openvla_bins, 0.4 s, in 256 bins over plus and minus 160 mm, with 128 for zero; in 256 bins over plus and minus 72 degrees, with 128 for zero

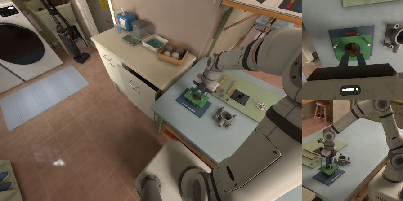R 283 -40 649, 0 53 85, 72 58 -37, 24. Base. Camera 626, 0 -53 -85

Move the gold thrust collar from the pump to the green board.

128 125 124 128 128 128 43 128 128 128
